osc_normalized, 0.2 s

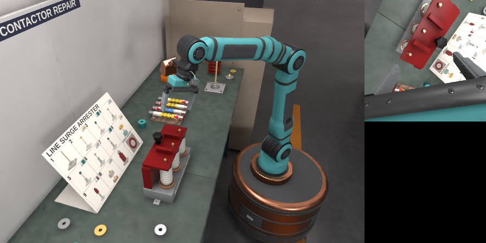R 652 344 310, 25 15 -96, 82 49 29, 110. Camera 642 1196 878, -1 -80 -60, -100 2 -1

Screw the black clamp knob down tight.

[-0.044, -0.026, 0.022, -0.008, -0.030, 0.045, -1.00]
